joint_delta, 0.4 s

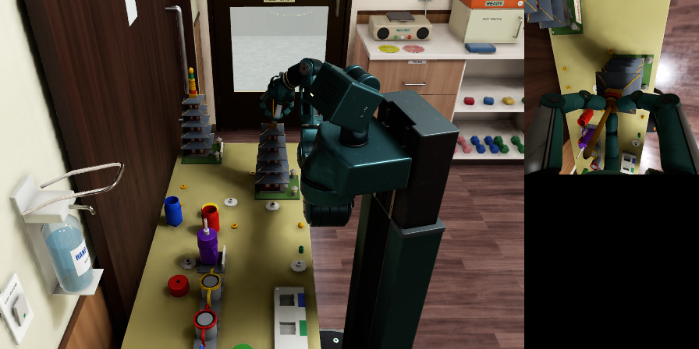R joints 103 72 79 48 -107 156, 71 -566 1013, 22 -16 -96, -69 68 -26, 17, tips 0 -18 136, 14 8 136, -14 8 136. Torso joints 445. Base. Camera 431 860 1808, -18 -80 -57, -97 23 -1

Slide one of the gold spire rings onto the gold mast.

R500520485501496505509t500495500i505503500m495503500
